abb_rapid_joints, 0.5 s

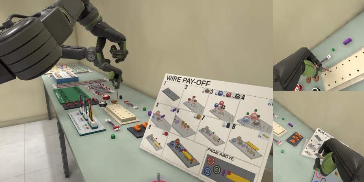R joints 113 47 -80 103 -100 92 -125, 502 -194 327, 0 0 -100, 100 0 0, 7, tips 17 31 107, 18 62 108, 7 44 74, -10 40 66, -21 39 60. L joints 103 38 -112 65 85 -44 33, 692 278 140, 8 -2 -100, -100 2 -8, 0, tips 15 -36 124, 17 -50 125, 6 -44 71, -10 -41 63, -22 -39 57. Torso joints 356. Base. Camera 240 -896 424, 42 87 -24, 89 -45 -5
T_ROB_R: MoveAbsJ [112.9,47.0,-79.7,103.1,-99.8,91.9,-124.7], vmax, fine, tool0;
T_ROB_R: g_MoveTo 7.1;
T_ROB_R: Set_thumb [17.1,30.9,106.5];
T_ROB_R: Set_index [17.8,62.4,107.6];
T_ROB_R: Set_middle [6.6,43.5,73.8];
T_ROB_R: Set_ring [-10.2,40.1,65.9];
T_ROB_R: Set_little [-21.2,39.1,59.5];
T_ROB_L: MoveAbsJ [102.9,37.7,-112.2,64.7,84.8,-44.1,32.7], vmax, fine, tool0;
T_ROB_L: g_MoveTo 0.0;
T_ROB_L: Set_thumb [14.6,-35.9,124.5];
T_ROB_L: Set_index [16.8,-50.1,125.1];
T_ROB_L: Set_middle [6.3,-43.8,71.2];
T_ROB_L: Set_ring [-9.9,-41.1,63.4];
T_ROB_L: Set_little [-21.7,-39.3,57.3];
Set_torso [355.8];
Set_base [0.0,0.0,0.0];

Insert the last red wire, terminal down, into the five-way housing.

T_ROB_R: g_MoveTo 7.4;
T_ROB_R: Set_thumb [17.0,30.8,106.6];
T_ROB_R: Set_index [17.4,62.4,107.5];
T_ROB_R: Set_middle [6.6,43.9,73.2];
T_ROB_R: Set_ring [-10.3,40.0,65.9];
T_ROB_R: Set_little [-21.5,39.1,59.1];
T_ROB_L: MoveAbsJ [112.5,47.9,-117.4,92.4,72.5,-49.0,53.2], vmax, fine, tool0;
T_ROB_L: Set_thumb [16.6,-41.9,123.5];
T_ROB_L: Set_index [16.9,-50.0,125.2];
T_ROB_L: Set_middle [6.3,-43.8,70.6];
T_ROB_L: Set_ring [-9.9,-41.1,62.4];
T_ROB_L: Set_little [-21.1,-39.3,56.7];
Set_base [0.0,0.1,0.0];
